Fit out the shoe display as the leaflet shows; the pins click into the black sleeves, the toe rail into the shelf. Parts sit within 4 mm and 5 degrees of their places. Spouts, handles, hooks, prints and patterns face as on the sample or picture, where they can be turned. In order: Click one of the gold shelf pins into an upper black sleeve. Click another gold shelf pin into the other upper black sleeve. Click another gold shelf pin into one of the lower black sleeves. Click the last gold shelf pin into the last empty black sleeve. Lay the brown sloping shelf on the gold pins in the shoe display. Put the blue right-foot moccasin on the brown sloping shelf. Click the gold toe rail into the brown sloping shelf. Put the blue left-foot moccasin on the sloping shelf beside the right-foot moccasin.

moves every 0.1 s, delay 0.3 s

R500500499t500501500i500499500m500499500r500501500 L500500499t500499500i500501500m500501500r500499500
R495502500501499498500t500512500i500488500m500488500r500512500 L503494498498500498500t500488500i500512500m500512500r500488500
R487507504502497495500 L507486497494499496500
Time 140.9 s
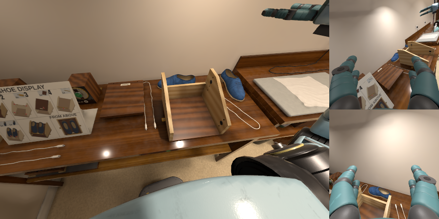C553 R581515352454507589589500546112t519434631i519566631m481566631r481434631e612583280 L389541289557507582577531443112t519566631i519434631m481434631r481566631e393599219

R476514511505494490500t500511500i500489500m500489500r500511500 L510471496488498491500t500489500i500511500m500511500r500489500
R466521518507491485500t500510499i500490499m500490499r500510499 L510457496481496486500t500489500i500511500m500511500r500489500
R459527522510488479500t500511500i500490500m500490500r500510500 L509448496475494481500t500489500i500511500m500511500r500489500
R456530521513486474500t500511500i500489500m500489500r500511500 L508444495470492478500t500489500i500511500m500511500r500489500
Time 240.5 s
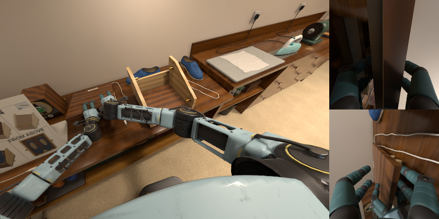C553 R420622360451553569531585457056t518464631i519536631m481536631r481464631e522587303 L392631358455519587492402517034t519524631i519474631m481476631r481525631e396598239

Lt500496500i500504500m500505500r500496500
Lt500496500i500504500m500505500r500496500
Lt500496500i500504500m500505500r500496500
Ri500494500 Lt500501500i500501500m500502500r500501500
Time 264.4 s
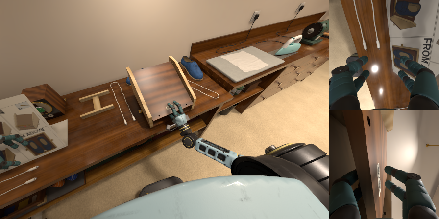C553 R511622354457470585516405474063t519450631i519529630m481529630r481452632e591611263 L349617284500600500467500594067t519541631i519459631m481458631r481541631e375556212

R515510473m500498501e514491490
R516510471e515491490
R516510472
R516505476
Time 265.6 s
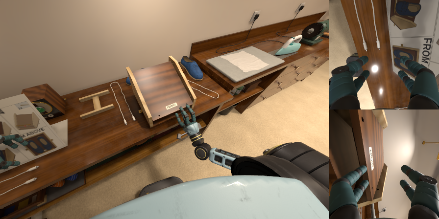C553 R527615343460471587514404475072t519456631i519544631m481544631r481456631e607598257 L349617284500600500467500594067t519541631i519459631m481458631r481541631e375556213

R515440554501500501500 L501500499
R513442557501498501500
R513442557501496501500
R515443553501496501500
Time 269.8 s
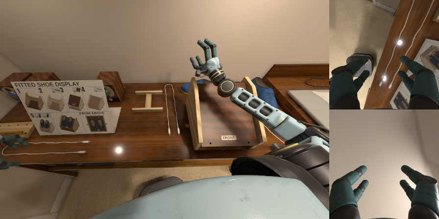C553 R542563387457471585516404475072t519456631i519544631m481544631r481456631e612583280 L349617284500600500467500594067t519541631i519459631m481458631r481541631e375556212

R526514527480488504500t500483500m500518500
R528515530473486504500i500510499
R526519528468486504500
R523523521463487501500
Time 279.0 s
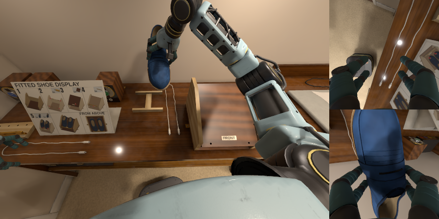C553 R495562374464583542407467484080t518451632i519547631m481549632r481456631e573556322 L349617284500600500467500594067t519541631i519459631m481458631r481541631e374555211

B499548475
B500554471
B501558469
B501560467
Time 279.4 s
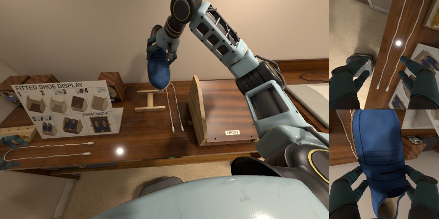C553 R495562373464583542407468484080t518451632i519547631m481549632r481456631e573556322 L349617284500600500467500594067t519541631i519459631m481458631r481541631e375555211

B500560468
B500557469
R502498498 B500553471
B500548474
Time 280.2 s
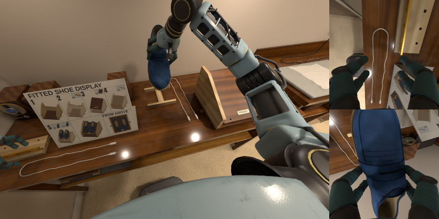C553 R496562374464584542407468484080t518451632i519547631m481549632r481456631e575556322 L350617284500600500467500594067t519541631i519459631m481458631r481541631e376555212

hold
hold
hold
hold
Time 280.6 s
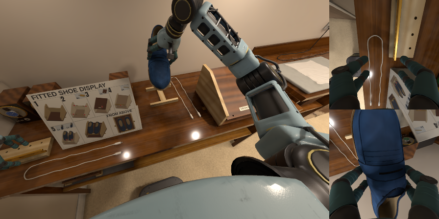C553 R496562374464583542407468484080t518451632i519547631m481549632r481456631e575556322 L350617284500600500467500594067t519541631i519459631m481458631r481541631e376555212

hold
R500498498 L489502499t500493499i500509500m500509500r500491500
L477504500500499499500t500489499i500512500m500512500r500488500
L459506501t500488500i500512500m500512500r500488500
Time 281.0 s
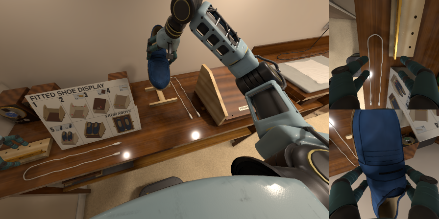C553 R495562374464583542407468484080t518451632i519547631m481549632r481456631e574556322 L349617284500600500467500594067t519541631i519459631m481458631r481541631e375555211

L446509501501499499500t500495499i500508499m500508499r500492499
L443513501501500501500t500483496i500525493m500526493r500475493
Ri499440478m499440480r499558477 L450516501500502502500t500494499i500509498m500510498r500491498
Ri499440478m499440480r499558477 L467518501t500484496i500523493m500523493r500478493
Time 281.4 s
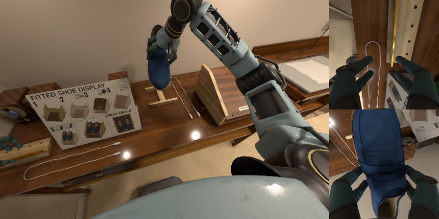C553 R495562374464583542407468484080t518451632i519547631m481549632r481456631e574556322 L337619284502600500466501594043t519530631i519470631m481470631r481529631e375561218

Ri499440478m499440481r499558477 L483518500t500507502i500489503m500489503r500511503
Ri499440478m499440481r499558477 L495513499
Ri499440478m499440481r499558477
Ri499440478m499440481r499558477 Lr500508502
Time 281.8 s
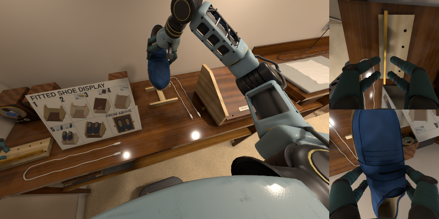C553 R495562374464583542407468484080t518450632i519547631m481549632r481456631e574556322 L324626285502600500468500595014t519518628i519488627m481488627r481512627e377566230

Ri499440478m499440481r499558477 L501499499
Ri499440478m499440481r499558477
Ri499440478m499440481r499558477
Rt501540494i499440478m499440481r499558477
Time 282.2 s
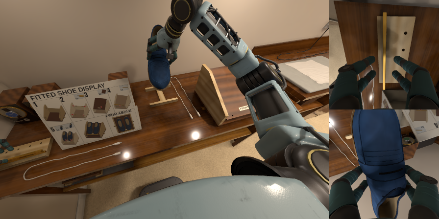C553 R495562374464583542407468484080t518450632i519547631m481549632r481456631e574556322 L323628285501600500468500595039t519528631i519473631m481473631r481527631e377567231

Ri499440478m499440481r499558477
Ri499440478m499440481r499558477 L502498499
Ri499440478m499440481r499558477 L503498499
Ri499440478m499440481r499558477
Ri499440478m499440481r499558477
Ri499440478m499440481r499558477
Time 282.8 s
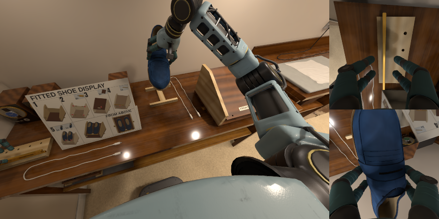C553 R495562374464583542407468484080t519450632i519547631m481549632r481456631e574556322 L323627285501600500468500595039t519528631i519472631m481473631r481528631e377567231

Ri499440478m499440481r499558477
Ri499440478m499440481r499558477
Ri499440478m499440481r499558477 L502502499t500496500i500504500m500505500r500495500
Ri499440478m499440481r499558477 L503509500500500501500
Ri499440478m499440481r499558477 L504517500t500496500i500504500r500495500
Ri499440478m499440481r499558477 L504524500t500496500i500504500m500505500r500495500
Ri499440478m499440481r499558477 L503525499t500496500i500504500m500504500r500495500
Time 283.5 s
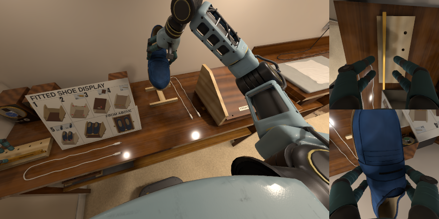C553 R495562374464583542407468484080t519450632i519547631m481549632r481456631e574556322 L323628285500600500468500595034t519525631i519475631m481475631r481525631e377567230

Ri499440478m499440481r499558477 L503522499t500496500i500504500m500504500r500495500
Ri499440478m499440481r499558477 L502515498t500496500i500504500m500504500r500495500
Ri499440478m499440481r499558477 L502508499t500496500i500504500m500504500r500495500
Ri499440478m499440481r499558477 Lt500496500i500504500m500504500r500495500
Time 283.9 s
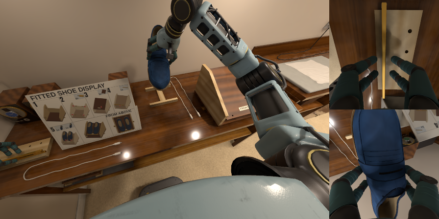C553 R495562374464583542407468484080t519450632i519547631m481549632r481456631e574556322 L324637285500600500468500595025t519521631i519479631m481480631r481519631e378570232

Ri499440478m499440481r499558477 Lt500496500i500504500m500504500r500495500
Ri499440478m499440481r499558477 Lt500496500i500504500m500504500r500495500
Ri499440478m499440481r499558477 Lt500496500i500504500m500504500r500495500
Ri499440478m499440481r499558477 Lt500496500i500504500m500504500r500495500
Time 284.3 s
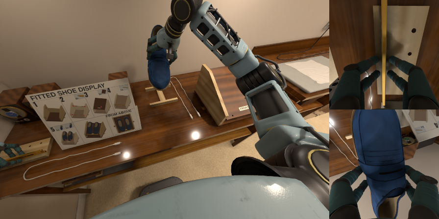C553 R495562374464583542407468484080t519450632i519547631m481549632r481456631e574556322 L324639286500600500468500595016t519516631i519483631m481485631r481514631e378571232

Ri499440478m499440481r499558477 Lt500496500i500504500m500504500r500495500
Ri499440478m499440481r499558477 Lt500496501i500504501m500504501r500495500
Ri499440478m499440481r499558477 Lt500496500i500499500m500499500r500500499
Ri499440478m499440481r499558477 Lt500496500i500498500m500499500r500500499
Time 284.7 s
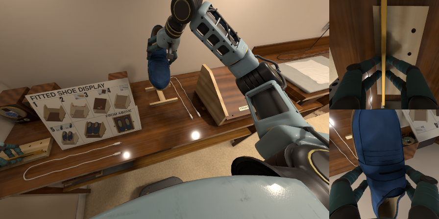C553 R495562374464583542407468484080t519450632i519547631m481549632r481456631e574556322 L324639286500600500468500595007t519511631i519488631m481488631r481509632e378571232

Ri499440478m499440481r499558477 Lt500494497i500511495m500512495r500487494
Ri499440478m499440481r499558477 Lt500482489i500532481m500533480r500468480
Ri499440478m499440481r499558477 Lt500477485i500538474m500539472r500463473
Ri499440478m499440481r499558477 Li500536475r500464473
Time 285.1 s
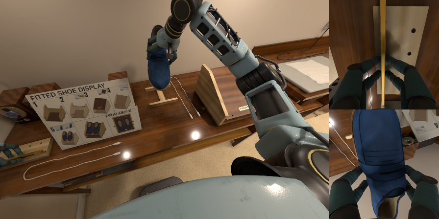C553 R495562374464583542407468484080t519450632i519547631m481549632r481456631e574556322 L324639286500600500468500595004t519507631i519488631m481488631r481508631e378571232

Ri499440478m499440481r499558477 Lt499478486m500537472r500464472
Ri499440478m499440481r499558477 Lt499478485i500536473m500538471r500463471
Ri499440478m499440481r499558477 Lt499477485i500537473r500462470
Ri499440478m499440481r499558477 L502494499t499476484i500538471m500539469r500462469
Ri499440478m499440481r499558477 L502485499i500538470m500540468r500461468
Ri499440478m499440481r499558477 L504476499t499476483i500539469m500541466r500460466
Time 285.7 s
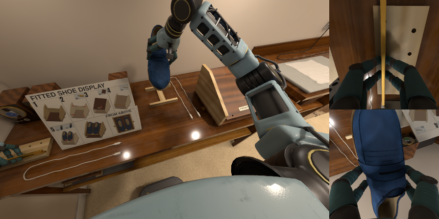C553 R495562374464583542407468484080t519450632i519547631m481549632r481456631e574556322 L324639286500600500468500595000t519506629i519491630m481491631r481506630e378571232

Ri499440478m499440481r499558477 L508470499500501500500t499475483i500540468r500460465
Ri499440478m499440481r499558477 L520467500501503500500t499474481i500541465m500543462r500458462
Ri499440478m499440481r499558477 L538465503501505500500t499472479i500543460m500545458r500456457
Ri499440478m499440481r499558477 L555467507504508500500
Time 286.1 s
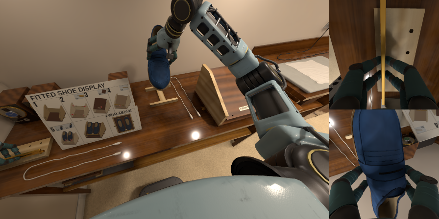C553 R495562374464584542407468484080t519450632i519547631m481549632r481456631e574556322 L324634286500600500468500595000t519505629i519491630m481492631r481505630e377569230

Ri499440478m499440481r499558477 L568472510508512500500i500543461m500544459
Ri499440478m499440481r499558477 L575480512515514500500
L579488512520515501500
L579493508523514502500
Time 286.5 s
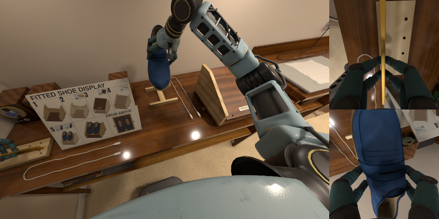C553 R495562374464584542407468484080t519450632i519547631m481549632r481456631e574556322 L337623288499600503474497597000t519505629i519491630m481492630r481505630e376561217

L576494502522511502500
L567493498518508501500
L554492497512505500500
L537493498507503499500e505490491
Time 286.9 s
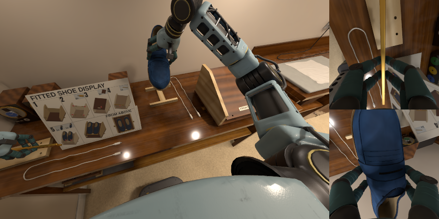C553 R495562374464584542407468484080t519450632i519547631m481549632r481456631e574556322 L362619292497597525492474596000t519505629i519491630m481492630r481505630e377545203

Le502498496
hold
L502499499501500499500
hold
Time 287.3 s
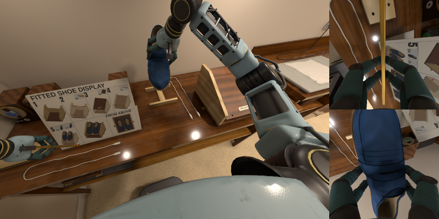C553 R495562374464583542407468484080t519450632i519547631m481549632r481456631e574556322 L379617292498592539497461592000t519505629i519491630m481492630r481505630e379538199

L502499499
hold
B500498500
Lt499473480m500544458 B499494501
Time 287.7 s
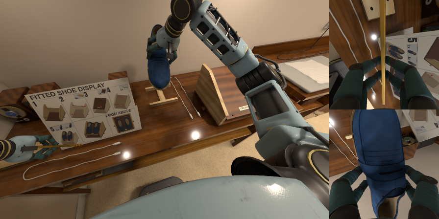C553 R495562374464583542407468484080t519450632i519547631m481549632r481456631e574556322 L380616292499592540497460592000t519505629i519491630m481492630r481505630e380538199

B498488502
B496482504
B495475505
B494469506
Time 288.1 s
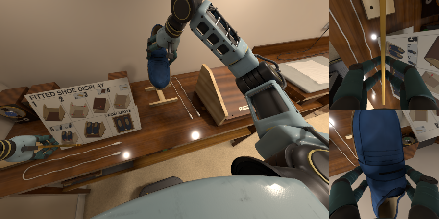C553 R495562374464584542407468484080t519450632i519547631m481549632r481456631e576556322 L381617293499592540497460592000t519505629i519491630m481492630r481505630e382538199

B493463507
B492458509
B491452510
B490448511
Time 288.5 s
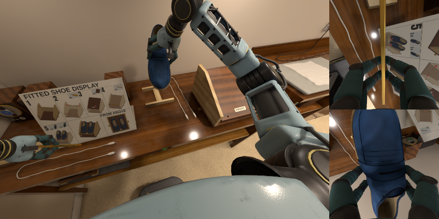C553 R496562374464583542407468484080t519450632i519547631m481549632r481456631e577556322 L381616293499592540497460592000t519505629i519491630m481492630r481505630e383538199

B489443511
B488439512
B488436513
Lt498473481r500456456 B488433514
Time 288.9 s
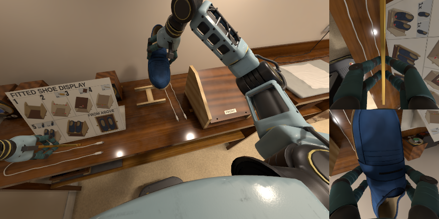C553 R496562374464584542407468484080t519450632i519547631m481549632r481456631e577556322 L381617293499592540497460592000t519505629i519491630m481492630r481505630e384538199

B487430514
B486428514
B486427515
B487426515
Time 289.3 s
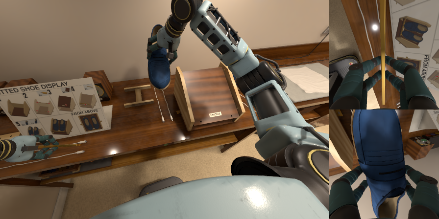C553 R495562374464583542407468484080t519450632i519547631m481549632r481456631e578556323 L380617293499592540497460592000t519505629i519491630m481492630r481505630e384538199

B487426515
B486426515
B486427515
B487429514
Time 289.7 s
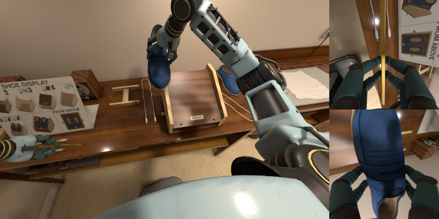C553 R495562374464583542407468484080t519450632i519547631m481549632r481456631e574556322 L380616293499592540497460592000t519505629i519491630m481492630r481505630e380538199

B487431514
B487433514
B488436513
B489440512
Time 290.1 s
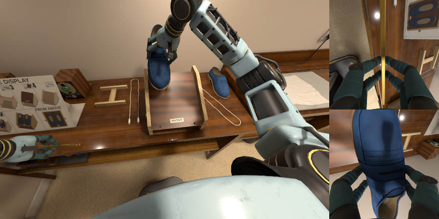C553 R495562374464583542407468484080t519450632i519547631m481549632r481456631e577556323 L380616293498592540497460592000t519505629i519491630m481492630r481505630e383538199

B490444511
B490448510
B491453509
B492459509
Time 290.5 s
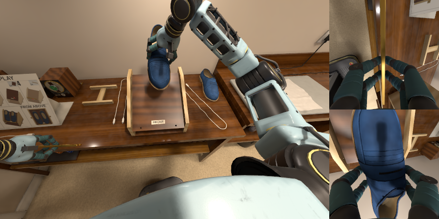C553 R495562374464583542407467484080t519450632i519547631m481549632r481456631e576556323 L380616293498592540497460592000t519505629i519491630m481492630r481505630e382538199

B493465508
B494470506
B495476505
Lt499474482r501456455 B497482504
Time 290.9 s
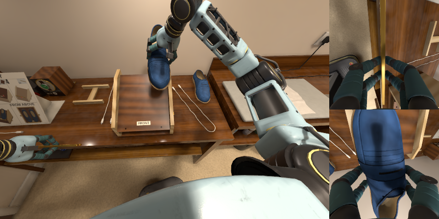C553 R495562374464583542407467484080t519450632i519547631m481549632r481456631e574556322 L380616293498592540497460592000t519505629i519491630m481492630r481505630e381538199

B498489502
B499495501
hold
hold
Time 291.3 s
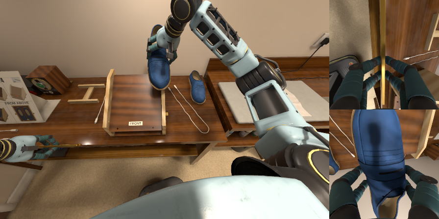C553 R495562374464583542407467484080t519450632i519547631m481549632r481456631e573556322 L380616293498592540497460592000t519505629i519491630m481492630r481505630e379538199

hold
hold
hold
hold
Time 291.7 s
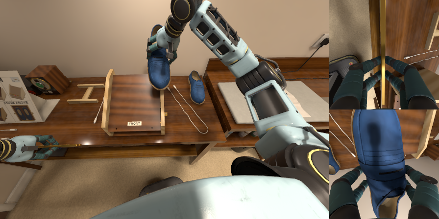C553 R495562374464584542407468484080t519450632i519547631m481549632r481456631e574556322 L380617293499592540497460592000t519505629i519491630m481492630r481505630e380538199

hold
hold
L511498502
L524496506499501500500
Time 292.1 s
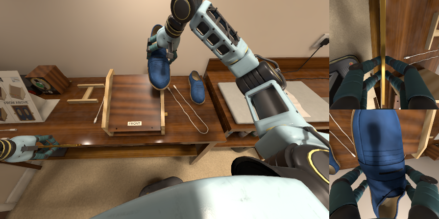C553 R495562374464583542407468484080t519450632i519547631m481549632r481456631e574556322 L380616293499592540497460592000t519505629i519491630m481492630r481505630e380538199

L542494512498502499500
L556491517497502498500
L568488521496503497500
L574485522495503497500
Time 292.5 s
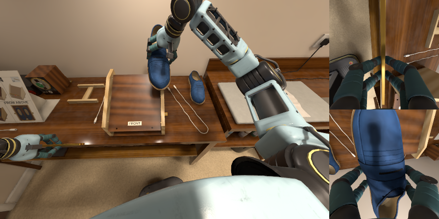C553 R495562374464583542407468484080t519450632i519547631m481549632r481456631e574556322 L387616295499592539498461592000t519505629i519491630m481492630r481505630e379540201

L578483521495504497500
L580482518495504497500e507568569
L582483513t498474483i501543461m501544457r501456454
L583486509500501500500
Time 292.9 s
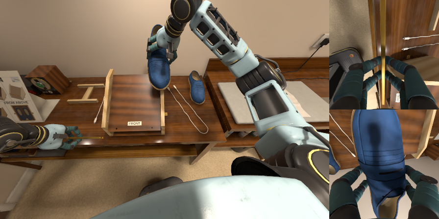C553 R495562374464584542407468484080t519450632i519547631m481549632r481456631e574556322 L411612302504594533500467594000t519505629i519491630m481492630r481505630e375561215

L584494508503498502500
L582502509506497503500
L573511512507496503500
L559518515507497502500e536513547
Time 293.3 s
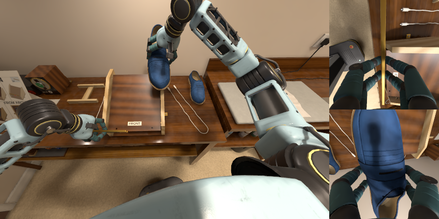C553 R495562374464584542407468484080t519450632i519547631m481549632r481456631e574556322 L439607306504595531501468595000t519505629i519492630m481492630r481505630e383579240

L539522514505498501500e523505529
L520523512503499500500e512502513
L507516507
hold
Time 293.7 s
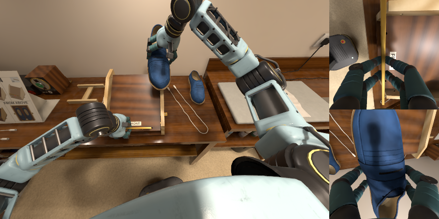C554 R495562373464583542407468484080t519450632i519547631m481549632r481456631e573556322 L460612312499592538498462592000t519505629i519492630m481492630r481505630e395585259

hold
hold
hold
hold
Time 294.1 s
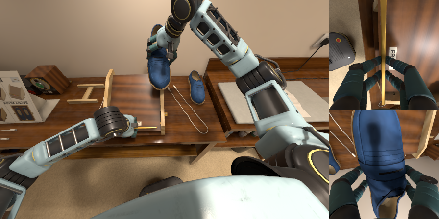C553 R495562373464583542407468484080t519450632i519547631m481549632r481456631e574556322 L463617314499592539498461592000t519505629i519492630m481492630r481505630e397586259

hold
L499500498
L498500498
hold
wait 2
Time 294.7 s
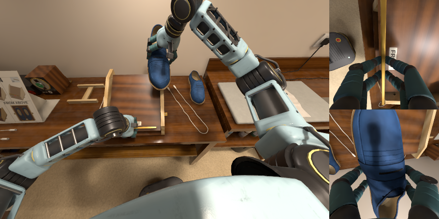C553 R495562374464583542407468484080t519450632i519547631m481549632r481456631e574556322 L462617314499592539498461592000t519505629i519492630m481492630r481505630e397586259

L500501500499500500500
L501503502498500499500
L501505503
L501505503499500499500
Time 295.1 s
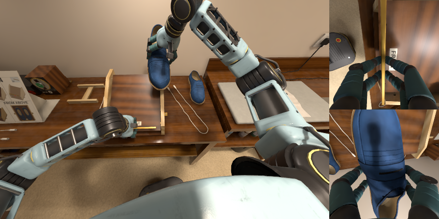C553 R495562374464583542407468484080t519450632i519547631m481549632r481456631e574556322 L462617314499592539498461592000t519505629i519492630m481492630r481505630e397586259

L500506503
L500506502
Lt499474483i501543461m501544456r501456453
hold
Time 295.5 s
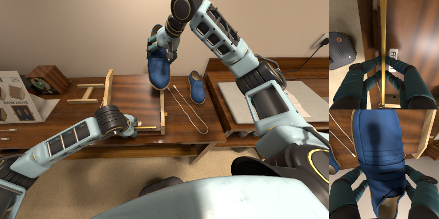C553 R495562373464583542407468484080t519450632i519547631m481549632r481456631e574556322 L462619315500593537497463593000t519505629i519492630m481492630r481505630e397587259

hold
hold
L500504501
L500508502
L500512504
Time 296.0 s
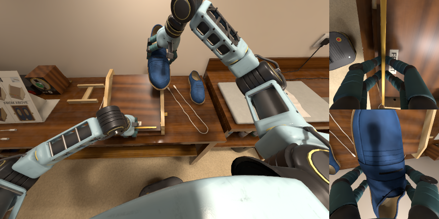C553 R495562373464583542407468484080t519450632i519547631m481549632r481456631e574556322 L462621316500593537497463593000t519505629i519492630m481492630r481505630e397587259

L499513505
L499514505t499471478m500544459r500457458
L499513505
L499510503
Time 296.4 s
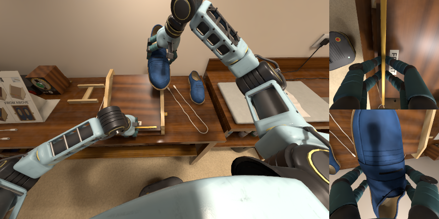C553 R495561374464583542407468484080t519450632i519547631m481549632r481456631e573556323 L462622318500592538497462592000t519505629i519492630m481492630r481505630e397588260

L499505501
L499502500
Rm499441481 L499499498
L499498498
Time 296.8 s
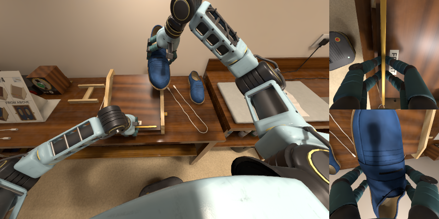C553 R495562374464583542407468484080t519450632i519547631m481549632r481456631e573556323 L462622318501593538498462593000t520505629i519492630m481492630r481505630e397588260

hold
hold
L500498498
L500497498
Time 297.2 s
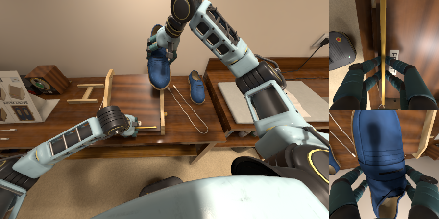C553 R495562374464583542407467484080t519450632i519547631m481549632r481456631e573556322 L462621316501593537497463593000t519505629i519492630m481492630r481505630e397587259

hold
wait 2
L499499498t499484491i500526484m500527483r500474483
L499500499t500499500i500499500m500499500r500499500
Lt500502500i500498500m500498500r500502500
